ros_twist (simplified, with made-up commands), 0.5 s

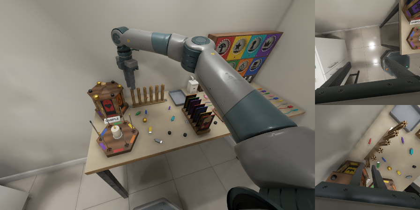R 728 -26 160, 0 0 -100, -86 -51 0, 31. L 458 537 295, 0 0 -100, 0 -100 0, 128. Base. Head -16 42. Camera 135 -20 527, 71 -21 -67, -27 -96 0

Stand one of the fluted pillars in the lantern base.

right_twist: {linear: {x: 0.000, y: 0.001, z: -0.055}, angular: {x: 0.00, y: 0.00, z: 0.00}}
right_gripper: {position: 0.031}
left_twist: {linear: {x: 0.000, y: 0.000, z: 0.000}, angular: {x: 0.00, y: 0.00, z: 0.00}}
left_gripper: {position: 0.128}
cmd_vel: {linear: {x: 0.000, y: 0.000}, angular: {z: 0.000}}
head: {pan: 0.00, tilt: 0.00}
